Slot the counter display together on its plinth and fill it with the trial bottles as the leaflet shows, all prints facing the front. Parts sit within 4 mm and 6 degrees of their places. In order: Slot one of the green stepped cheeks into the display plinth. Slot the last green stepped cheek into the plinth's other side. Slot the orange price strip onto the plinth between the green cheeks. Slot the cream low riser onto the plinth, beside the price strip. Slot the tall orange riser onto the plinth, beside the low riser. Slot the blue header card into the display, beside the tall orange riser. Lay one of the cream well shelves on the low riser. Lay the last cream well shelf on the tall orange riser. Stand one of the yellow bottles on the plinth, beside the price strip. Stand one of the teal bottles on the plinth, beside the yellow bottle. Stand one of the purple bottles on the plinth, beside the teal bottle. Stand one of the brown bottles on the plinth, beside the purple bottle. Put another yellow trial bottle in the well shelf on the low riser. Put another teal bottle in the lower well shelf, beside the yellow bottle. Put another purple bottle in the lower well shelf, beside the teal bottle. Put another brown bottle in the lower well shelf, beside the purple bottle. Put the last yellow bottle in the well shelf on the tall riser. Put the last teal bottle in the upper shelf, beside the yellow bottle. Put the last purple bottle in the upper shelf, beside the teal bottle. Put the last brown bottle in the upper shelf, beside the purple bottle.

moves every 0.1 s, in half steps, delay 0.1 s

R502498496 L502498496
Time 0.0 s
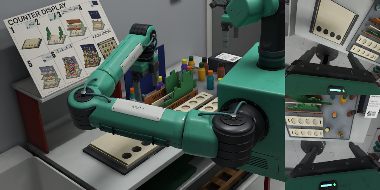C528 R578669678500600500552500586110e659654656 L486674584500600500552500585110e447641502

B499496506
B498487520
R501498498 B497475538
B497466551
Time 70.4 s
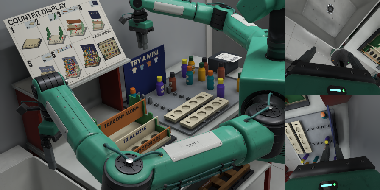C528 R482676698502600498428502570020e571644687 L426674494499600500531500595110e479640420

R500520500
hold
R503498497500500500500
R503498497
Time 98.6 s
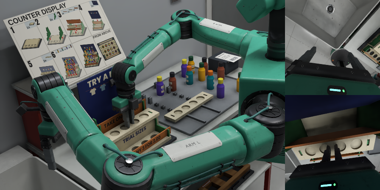C528 R466712591499600500569501572013e528638658 L425674494499600500531500595110e479640420

hold
hold
R504500501500500500517
R503498500
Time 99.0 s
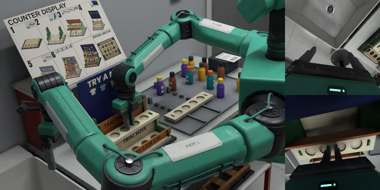C528 R466714591499600500569501572013e528639658 L426674494499600500531500595110e479640420

hold
hold
hold
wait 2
R503482503
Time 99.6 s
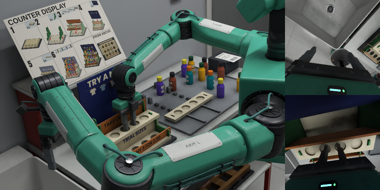C528 R466714590499600500569501572030e528639658 L425674494499600500531500595110e479640420

R509466508
R528462526501500501500
R552470550503500503503
R574482573504500504500e572484563
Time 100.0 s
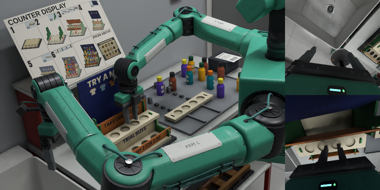C528 R470707594499600501569500572030e531636661 L425674494500600500531500595110e479640420

R589490590504500504500e592490574
R597500595506500506500e607502577
R600508598506500506505e616510572
R597516595506500506500e620516562
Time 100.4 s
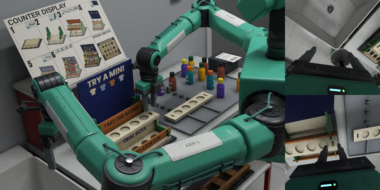C528 R489706613494600504569501572038e551634676 L426674494499600500531500595110e479640420

R596522597507500507500e630520555
R596530597509500505500e631528545
R594532595507500504500e640534536
R593536594506502506500e642538522
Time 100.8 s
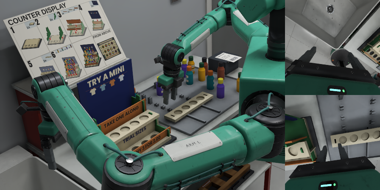C528 R510712634489599509569501572038e580638689 L426674494499600500531500595110e479640420

R586538587504502504503
R573538572506500503500
R555540552504500501500
R530536529
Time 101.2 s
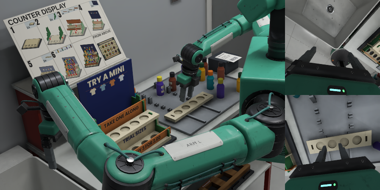C528 R527721651486598512569501572041e610647692 L426674494499600500531500595110e479640420

R510532510
R501520501
hold
hold
